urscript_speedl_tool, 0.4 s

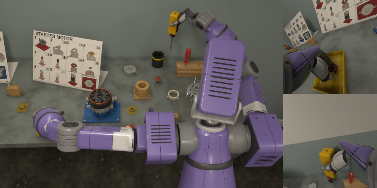R 181 724 1166, -64 71 30, 30 -13 95, 34, tips 24 28 127, 21 79 127, 3 75 128, -13 71 123. L -459 1130 829, 0 100 0, 52 0 -85, 25, tips 15 -25 124, 24 -68 126, 6 -62 125, -10 -43 55. Base. Camera 1151, 2 73 68, 100 -2 0

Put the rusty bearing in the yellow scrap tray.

speedl(in_tool([0.000, 0.000, 0.000, 0.00, 0.00, 0.00]), a=5) # right
rq_move(203) # right
set_thumb([0.000, 0.000, 0.000]) # right
set_index([0.000, 0.000, 0.000]) # right
set_middle([0.000, 0.000, 0.000]) # right
set_ring([0.000, 0.000, 0.000]) # right
speedl(in_tool([0.001, 0.000, 0.002, 0.00, 0.00, 0.00]), a=5) # left
rq_move(230) # left
set_thumb([-0.002, 0.009, 0.004]) # left
set_index([0.002, -0.009, 0.004]) # left
set_middle([0.000, 0.000, 0.000]) # left
set_ring([0.000, 0.000, 0.000]) # left
set_base([0.000, 0.000, 0.000])
